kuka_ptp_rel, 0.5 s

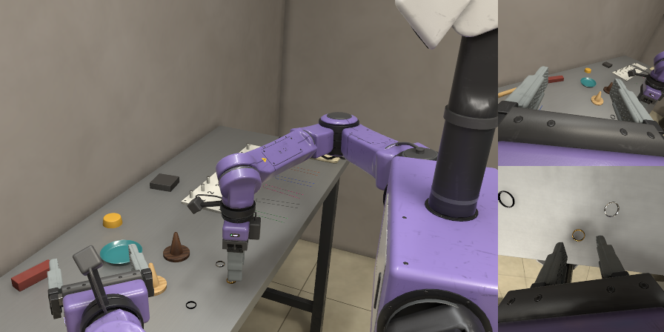R joints 82 60 95 127 50 111 20, 401 -187 36, 0 0 -100, 18 -98 0, 46. L joints 146 79 32 129 32 -10 68, 512 147 252, 60 -80 -7, -80 -60 0, 94. Torso joints 665. Camera 173 667 683, 21 -88 -43, -97 -25 3

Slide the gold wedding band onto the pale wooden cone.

R: PTP_REL {A1 -0.57, A2 -0.21, A3 -0.02, A4 -0.62, A5 0.17, A6 -0.96, A7 0.07}
L: PTP_REL {A1 -0.08, A2 -0.02, A3 0.08, A4 0.00, A5 0.04, A6 0.02, A7 -0.04}
